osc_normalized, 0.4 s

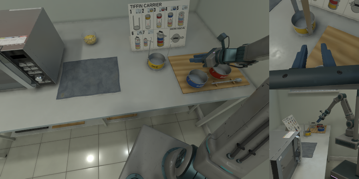R 571 102 171, 29 72 -63, 93 -38 0, 29. Base. Camera -14 180 649, 48 23 -85, 43 -90 0

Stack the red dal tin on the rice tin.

[0.160, -0.554, -0.142, 0.007, 0.003, 0.156, 0.47, 0.000, 0.000, 0.000]
